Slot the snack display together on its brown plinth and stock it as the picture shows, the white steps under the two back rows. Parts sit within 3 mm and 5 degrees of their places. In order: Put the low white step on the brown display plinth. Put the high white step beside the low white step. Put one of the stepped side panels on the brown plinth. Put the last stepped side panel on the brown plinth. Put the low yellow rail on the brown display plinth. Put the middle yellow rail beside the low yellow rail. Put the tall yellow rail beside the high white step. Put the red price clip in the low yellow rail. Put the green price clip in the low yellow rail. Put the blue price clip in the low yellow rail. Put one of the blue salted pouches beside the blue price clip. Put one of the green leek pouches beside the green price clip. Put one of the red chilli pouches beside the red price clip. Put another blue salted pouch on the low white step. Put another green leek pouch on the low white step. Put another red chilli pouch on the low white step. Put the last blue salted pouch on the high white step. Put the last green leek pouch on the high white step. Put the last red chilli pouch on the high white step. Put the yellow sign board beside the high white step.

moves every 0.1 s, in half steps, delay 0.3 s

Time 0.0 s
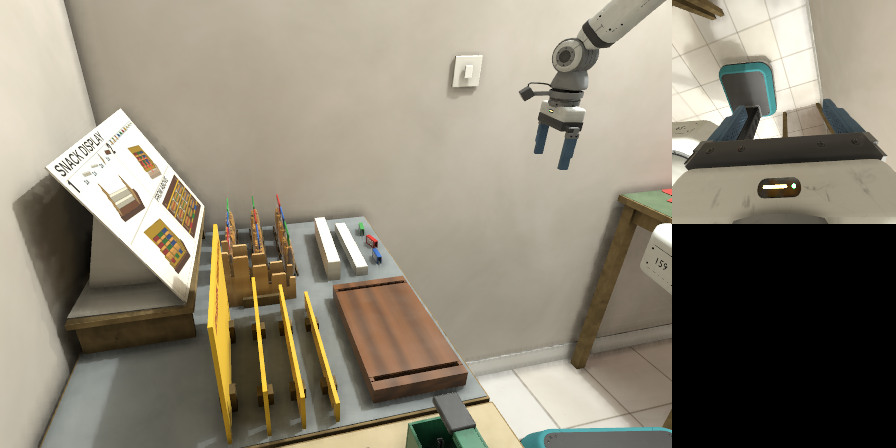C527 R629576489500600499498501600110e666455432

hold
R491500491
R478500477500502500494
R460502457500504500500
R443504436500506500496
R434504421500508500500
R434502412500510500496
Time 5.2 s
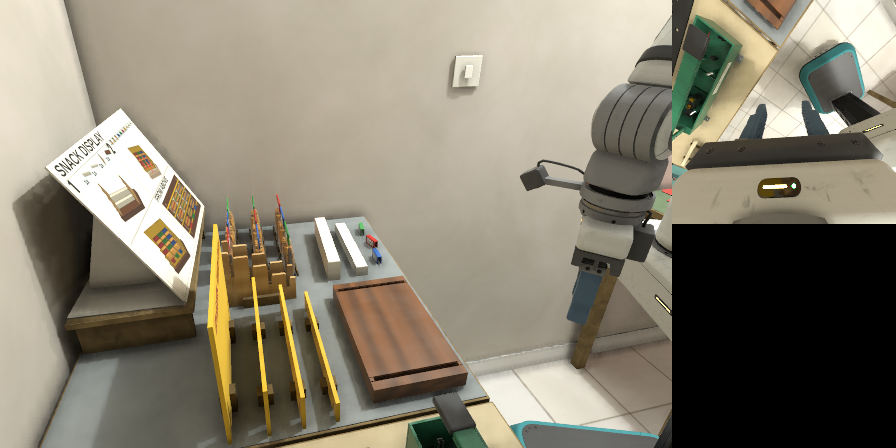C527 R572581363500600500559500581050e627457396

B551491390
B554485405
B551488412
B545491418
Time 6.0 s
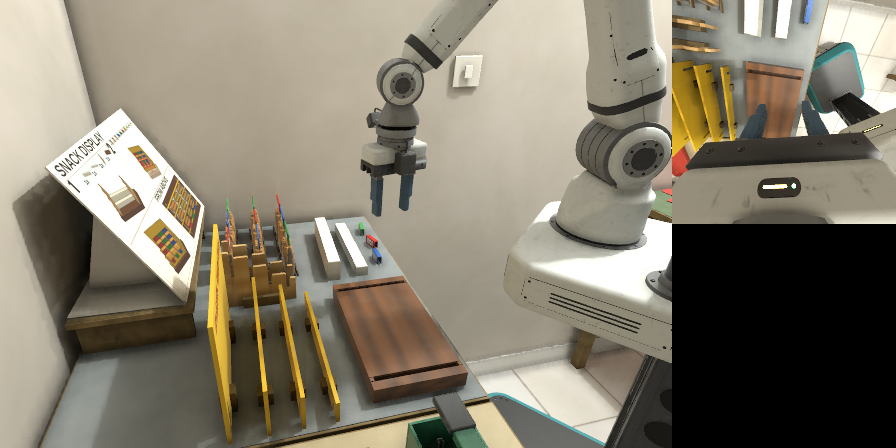C527 R525581432500600500591500542050e591457432

R501498497 B523478469
B516478474
B509477485
R501500493 B503475500
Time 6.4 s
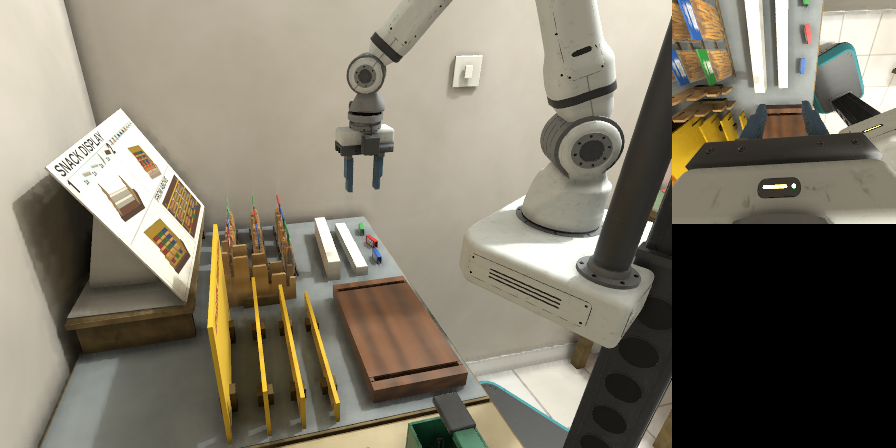C527 R515581463500600500597500526050e578457453

hold
hold
hold
hold
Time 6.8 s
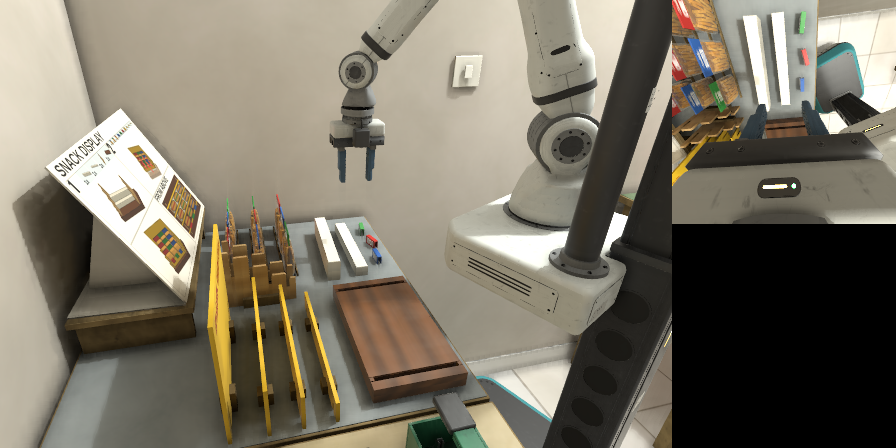C527 R513581471500600500598500521050e577457456

hold
hold
hold
B500500500
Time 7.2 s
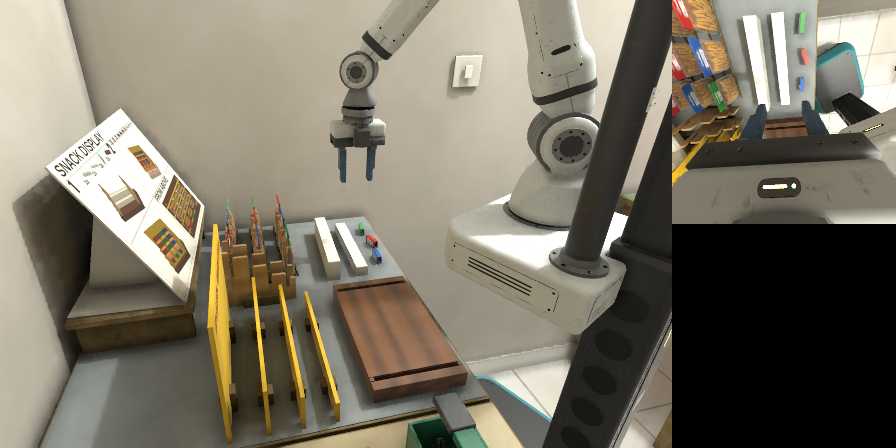C527 R513581471500600500598500521050e577457456

R500510500e500510500
R498526501e500526500
R502542499e498540501
R502550499e496546502
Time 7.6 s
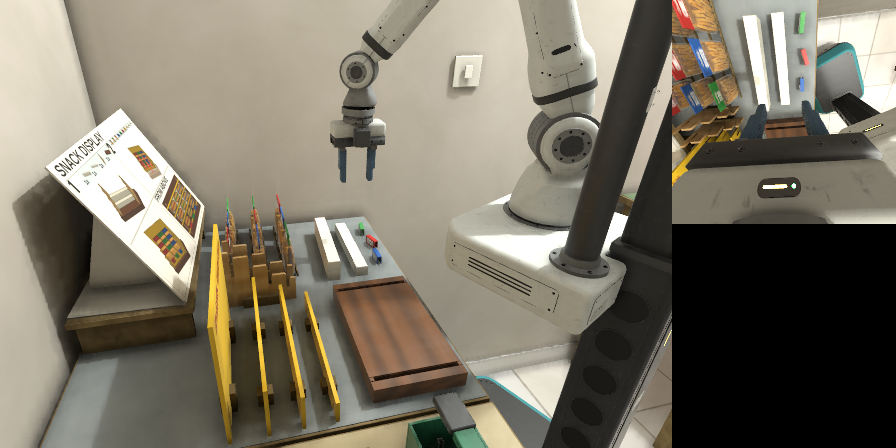C527 R513581471500600500598500521050e576457457

R501554502e495548503
R499546503e498546501
R501532502e508540498
Re510524498
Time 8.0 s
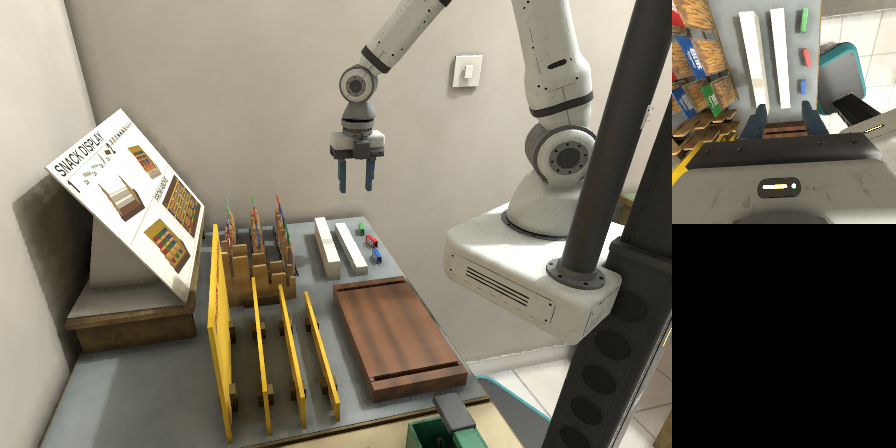C527 R513591471500600500598500521050e575466457

hold
hold
hold
hold
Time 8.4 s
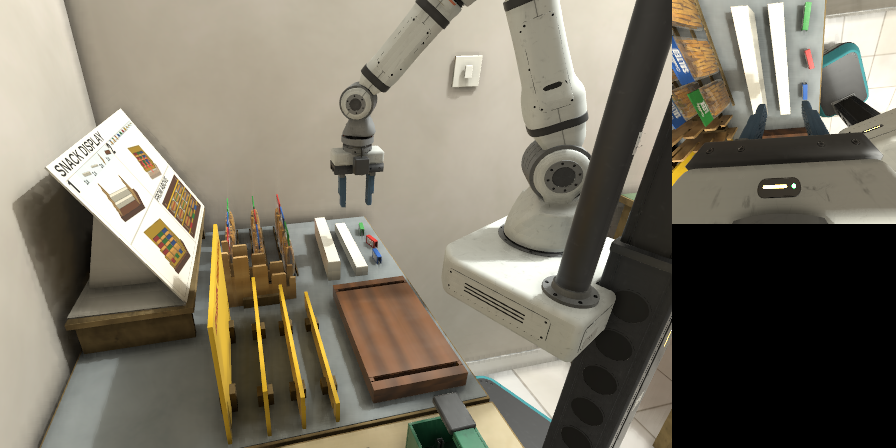C527 R513596471500600500598500521050e577472456

R501516502
R499532503
R496554506
R495566509
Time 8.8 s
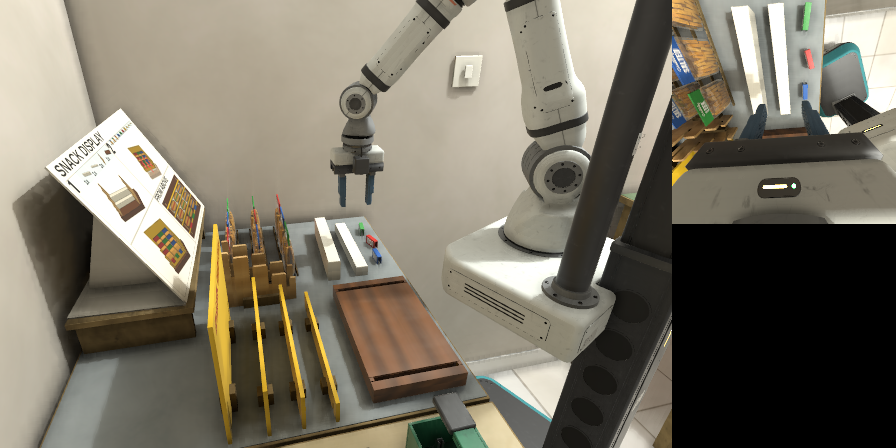C527 R513596471500600500598500521050e576472457

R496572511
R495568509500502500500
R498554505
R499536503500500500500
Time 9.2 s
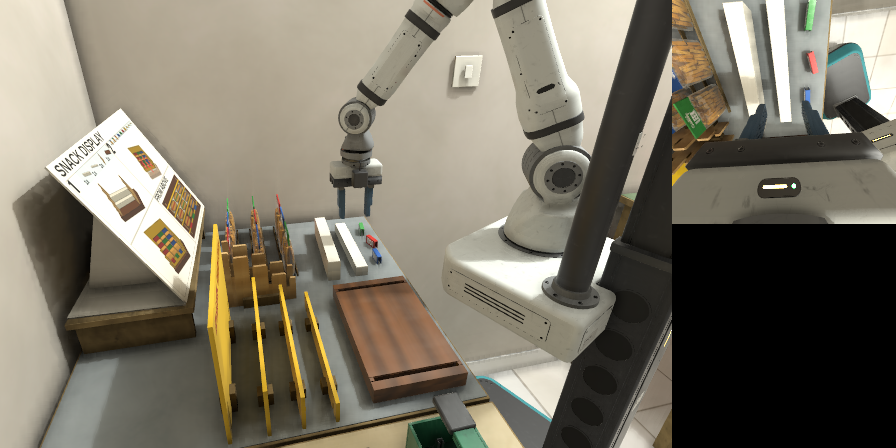C527 R512608472500600500598500521050e566477460

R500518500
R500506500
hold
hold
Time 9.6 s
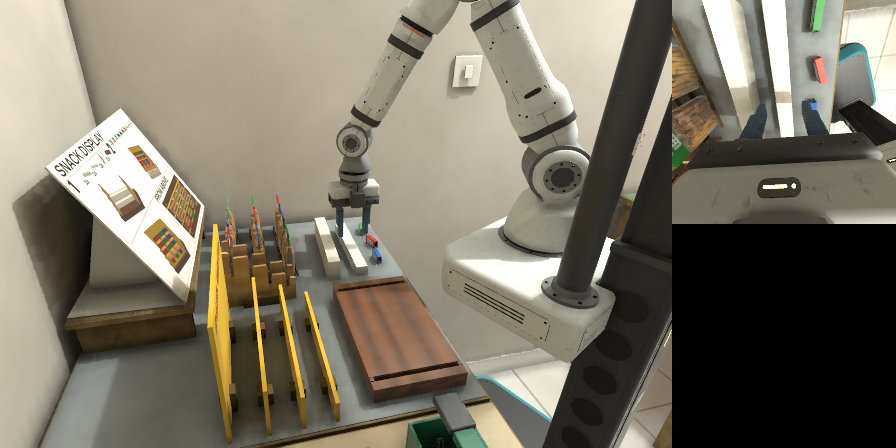C527 R512618474501600500598499521050e559481462

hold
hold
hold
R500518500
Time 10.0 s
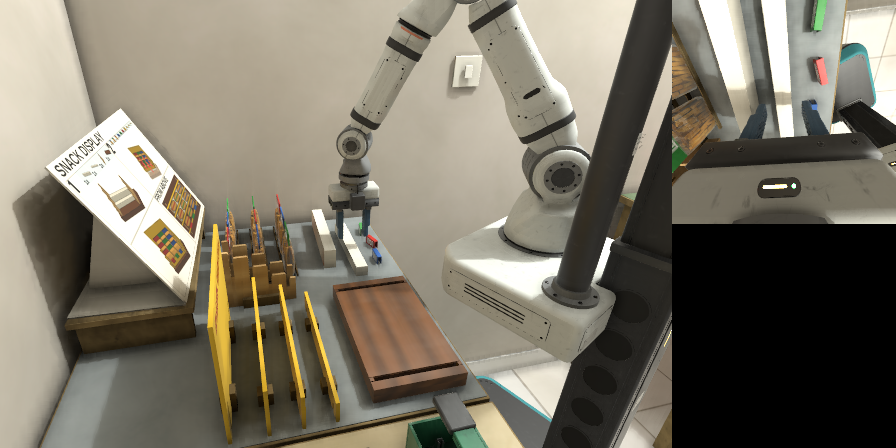C527 R512618474501600500598499521050e559481462

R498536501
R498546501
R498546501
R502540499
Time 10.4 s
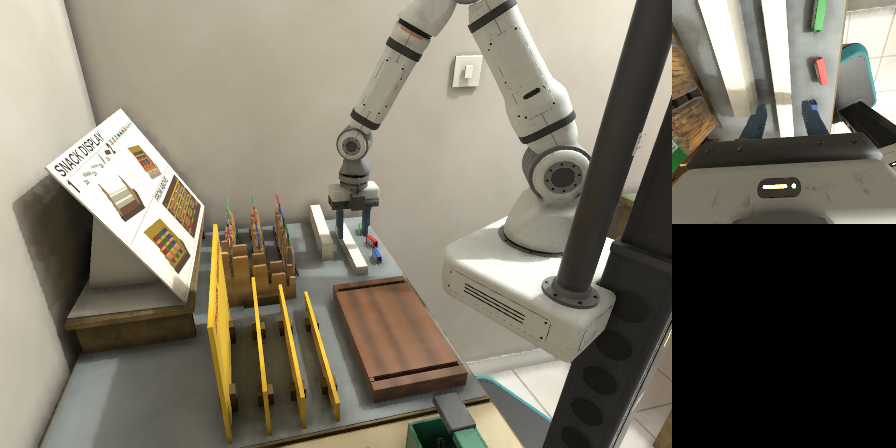C527 R512621474501600500598499521050e556483462

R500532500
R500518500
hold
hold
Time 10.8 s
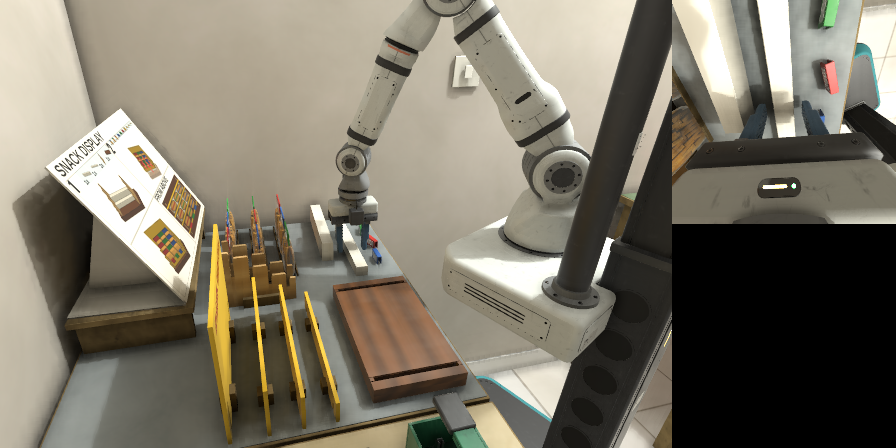C527 R512630474501600500598499521050e550488464

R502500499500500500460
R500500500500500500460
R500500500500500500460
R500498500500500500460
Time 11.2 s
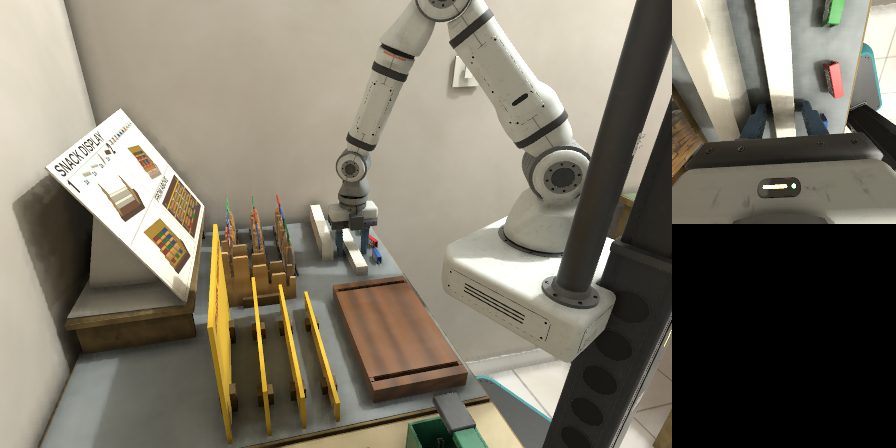C527 R512631474501600500598499521050e549488464

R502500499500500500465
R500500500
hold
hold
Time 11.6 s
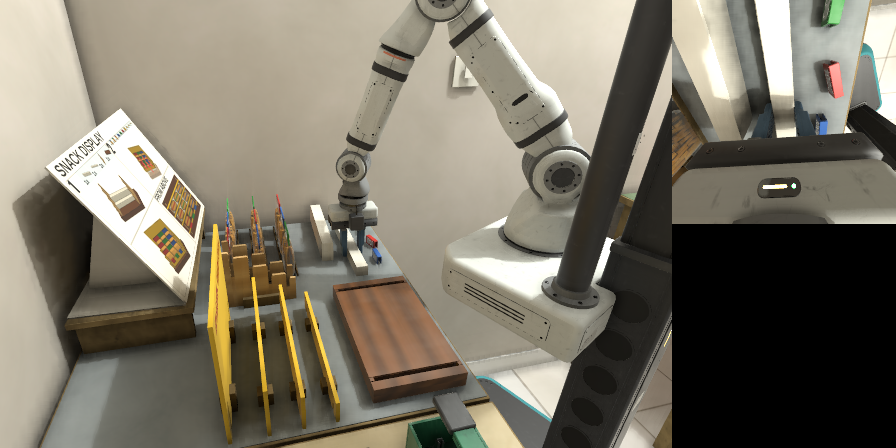C527 R512631474501600500598499521028e549488464

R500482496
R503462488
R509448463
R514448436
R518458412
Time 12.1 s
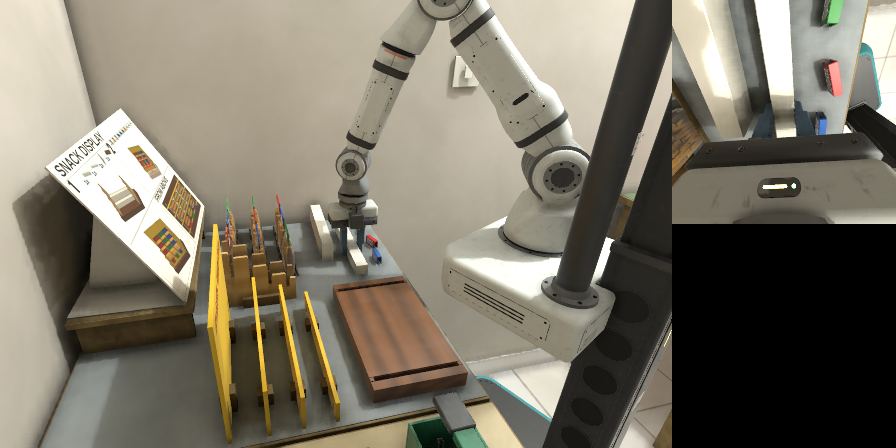C527 R512629473501600500598499521027e550487464

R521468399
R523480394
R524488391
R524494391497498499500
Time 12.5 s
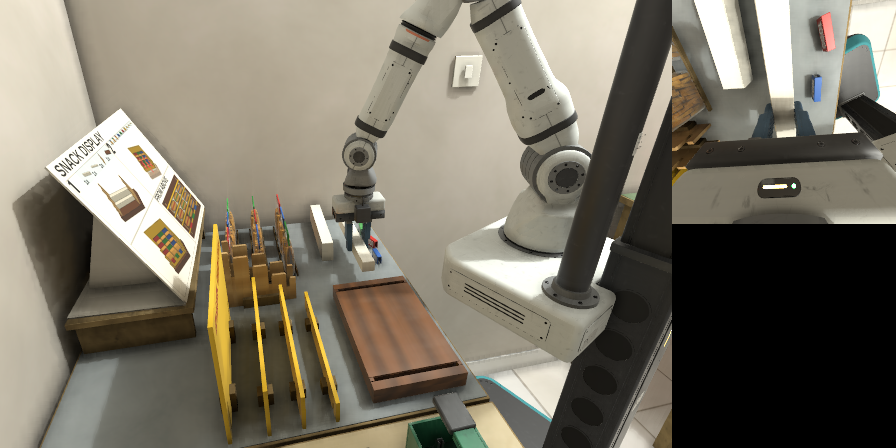C527 R515619456501600500598499521027e560479452

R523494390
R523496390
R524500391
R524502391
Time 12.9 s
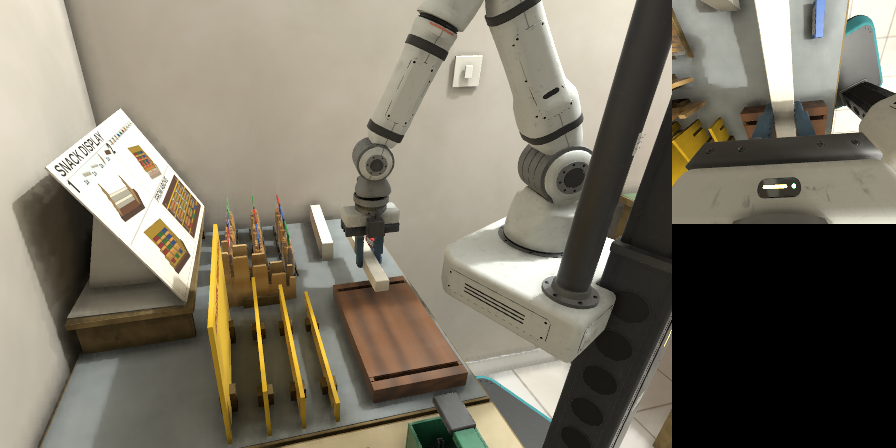C527 R520617434501600500598499522027e564477441

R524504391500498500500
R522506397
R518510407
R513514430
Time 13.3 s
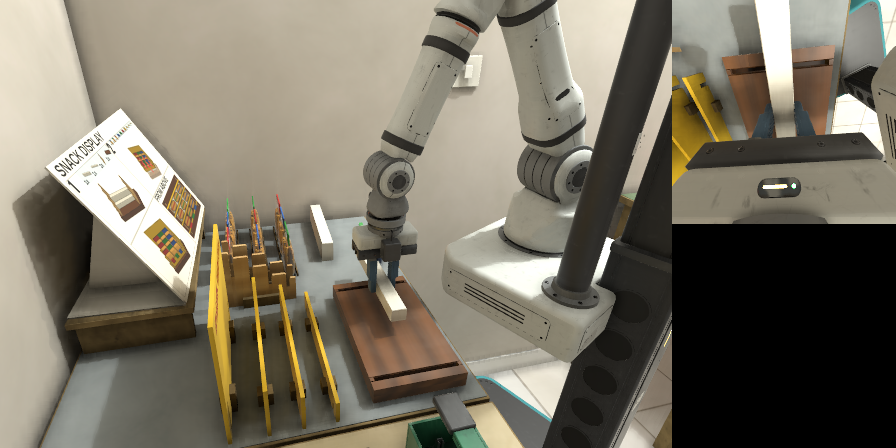C527 R524617415501600501598499522027e566477433

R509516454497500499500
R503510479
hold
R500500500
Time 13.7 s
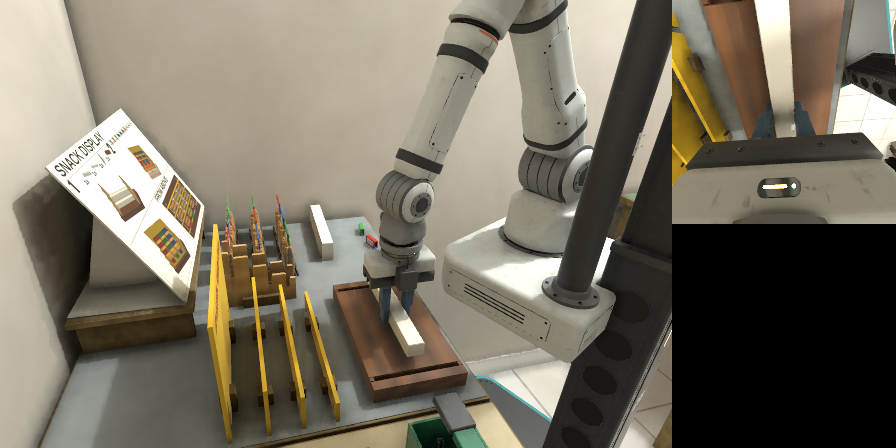C527 R528619397501600501597499523027e567480421

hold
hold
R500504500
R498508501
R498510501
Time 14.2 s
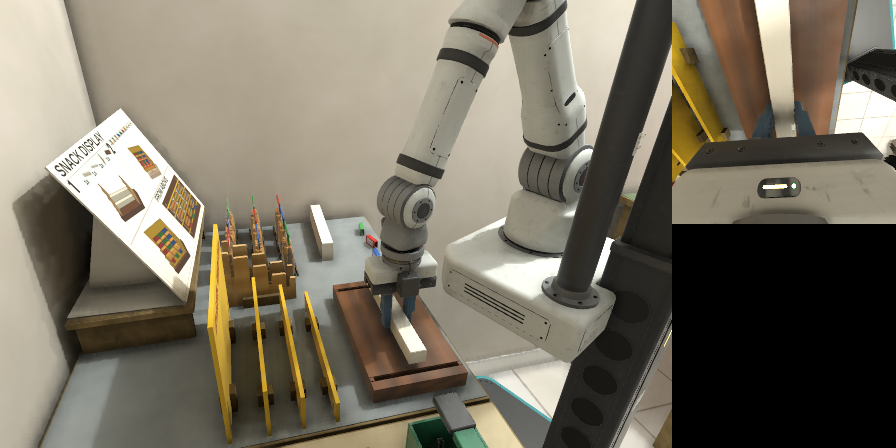C527 R528620396501600500597499522027e566480420

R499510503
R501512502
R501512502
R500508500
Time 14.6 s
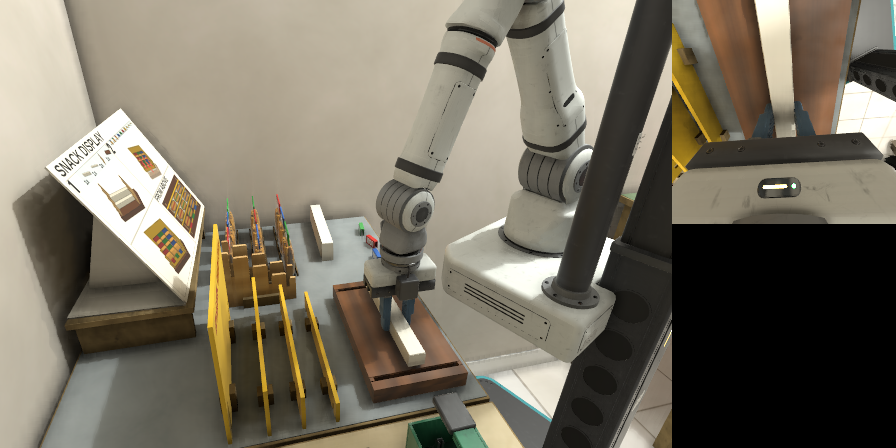C527 R528622396501600500597499523027e565482419

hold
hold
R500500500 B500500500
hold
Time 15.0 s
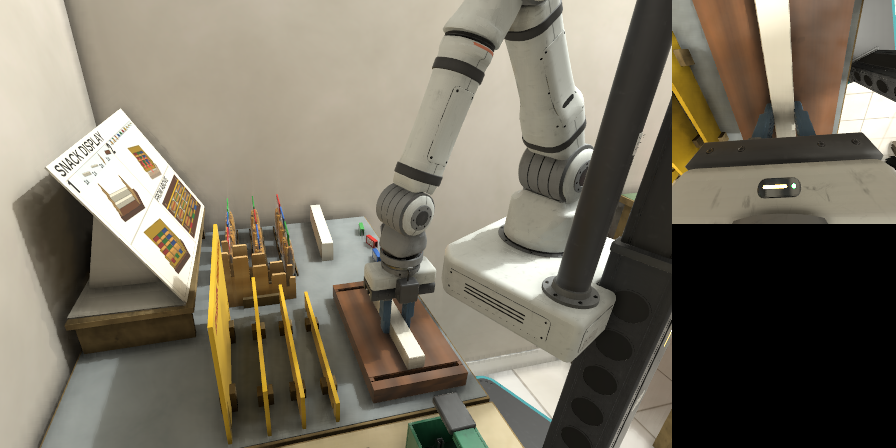C527 R528623396501600500597499523027e564482419

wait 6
R500500500500500500514
R500500500500500500511
hold
hold
hold
hold
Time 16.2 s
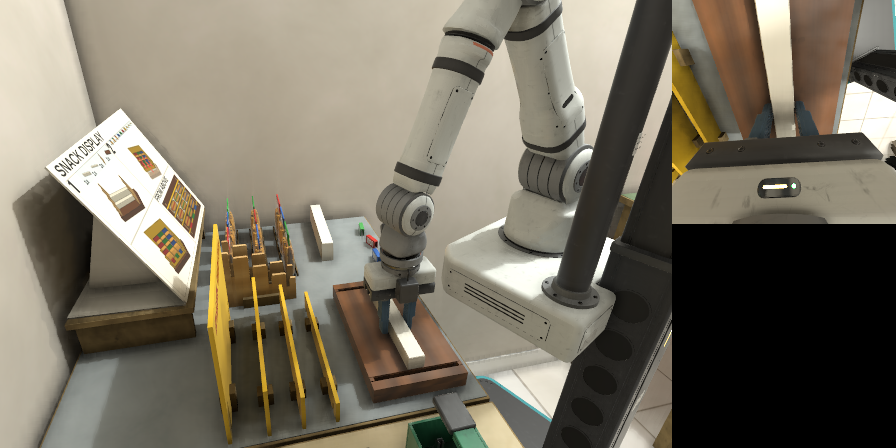C527 R528623396501600500597499523039e564482419

R500482500
R498466505
R490458527
R480460551500500500504
R471468578500502500500
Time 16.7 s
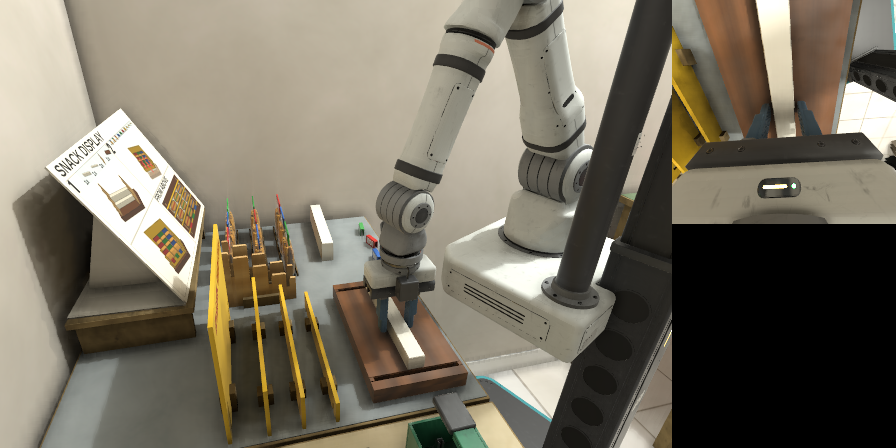C527 R528620397501600500597499523038e566480421

R465480594
R460488603502502499500
R458490604502502499500
R458492604
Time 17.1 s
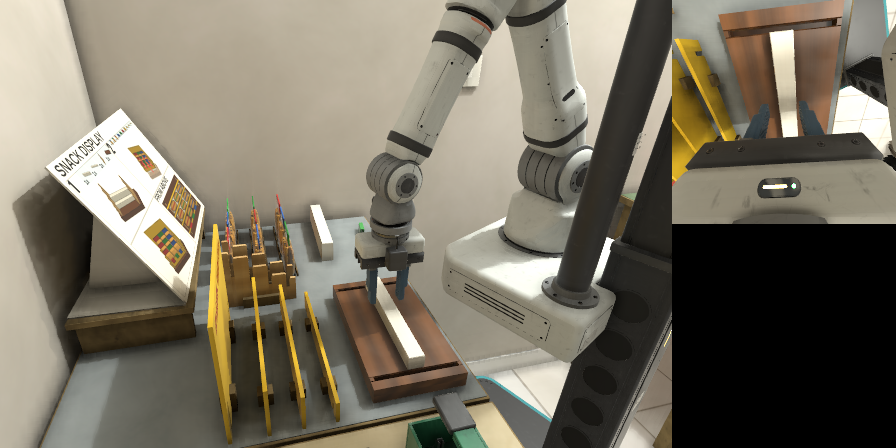C527 R523613411501600499598499522042e568477431

R461494605501502502500
R461494605501502502505
R461494605503502501503
R459494606
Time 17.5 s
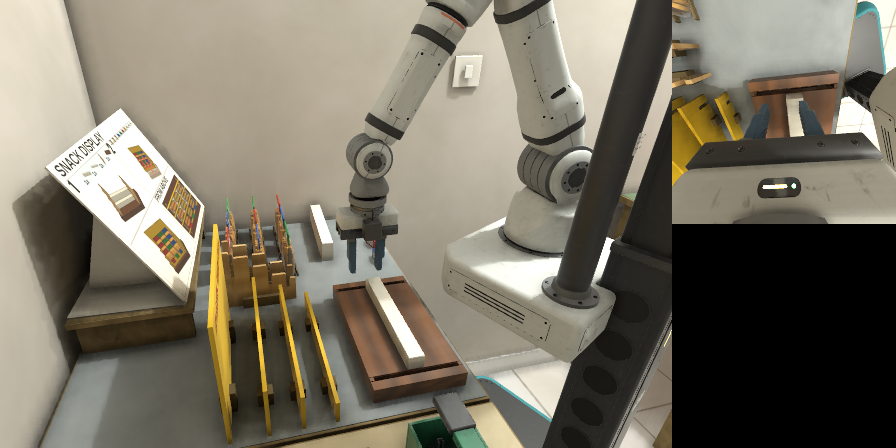C527 R514612432501600499598499521042e566476441

R461494605502502499503
R461494605
R461494605501502502505
R458496604
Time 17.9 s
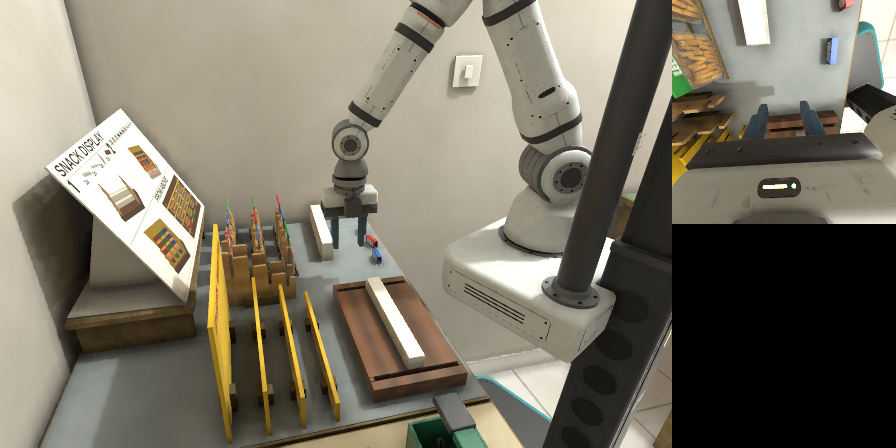C527 R506610454501600499598499519045e562478451

R460496603502502499500
R462500598502502499500
R467506589
R476512567
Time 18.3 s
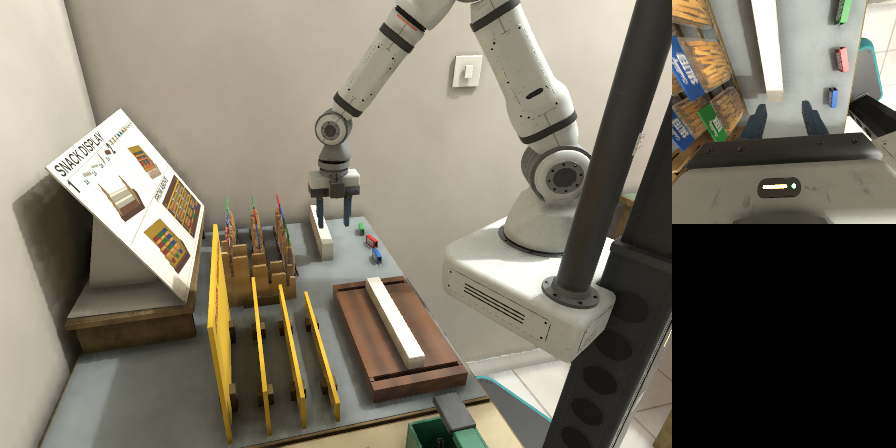C527 R498609475501600499598499518050e558481461

R485514543
R491510518
R498504505
hold
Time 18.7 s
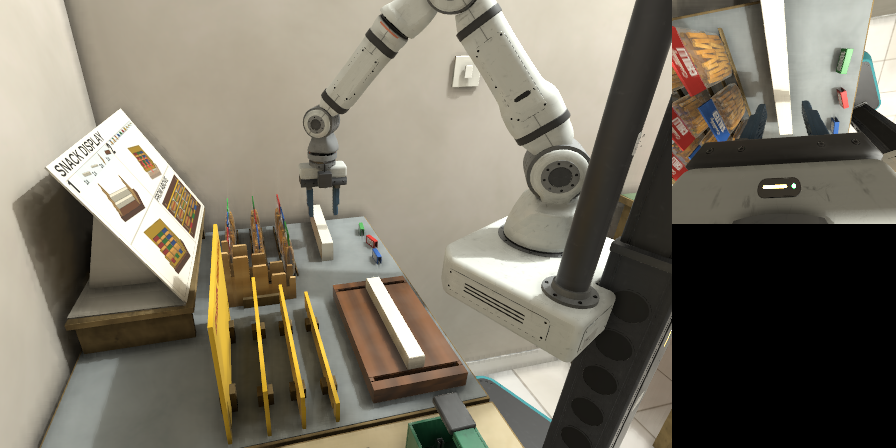C527 R493611489501600499598499518050e554485467

hold
hold
R499518498
R499536498
